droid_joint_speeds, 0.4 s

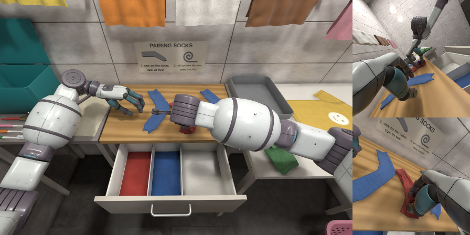R joints 82 34 -75 119 22 -100 89, 665 -42 868, 7 -1 -100, 96 -28 7, 23, tips 21 37 153, 30 81 155, 6 80 155. L joints 56 33 -16 86 103 -87 -69, 707 187 902, 0 -50 -86, 0 86 -50, 36, tips 21 -30 154, 30 -86 155, 6 -86 155. Torso joints 453. Base. Head 0 48. Camera 208 0 1408, 67 0 -74, 0 -100 0

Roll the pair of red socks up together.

[-0.03, 0.01, -0.16, 0.15, -0.42, -0.06, 0.06, 0.77, 0.000, -0.007, 0.000, 0.000, -0.001, -0.002, 0.000, 0.000, 0.000, 0.00, 0.00, 0.00, 0.00, 0.00, 0.00, 0.00, 0.69, 0.000, 0.000, 0.000, 0.000, 0.000, 0.000, 0.000, 0.000, 0.000, 0.000, 0.000, 0.000, 0.000, 0.00, 0.00]
